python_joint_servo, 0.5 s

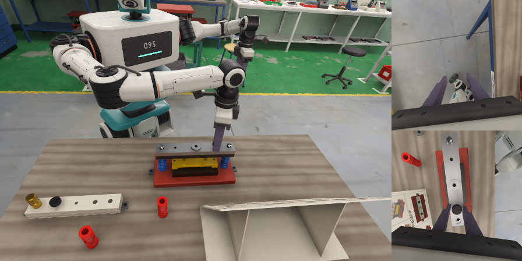R joints 93 3 -86 68 -89 95 -155, 504 24 151, 0 0 -100, -64 77 0, 37. L joints 127 102 -107 130 -83 109 -95, 270 420 179, 0 0 -100, 81 -58 0, 60. Torso joints 392. Base. Camera 804 -397 643, -53 54 -66, 67 74 7
right.servo_j([1.623, 0.057, -1.503, 1.189, -1.547, 1.654, -2.699])
right.gripper.move(0.037)
left.servo_j([2.214, 1.774, -1.863, 2.276, -1.442, 1.909, -1.654])
left.gripper.move(0.060)
torso.move(0.392)
base.move(0.000, 0.000, 0.000)

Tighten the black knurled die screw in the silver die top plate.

right.servo_j([1.626, 0.062, -1.509, 1.195, -1.543, 1.648, -1.788])
right.gripper.move(0.021)
left.servo_j([2.214, 1.774, -1.863, 2.276, -1.442, 1.909, -1.652])
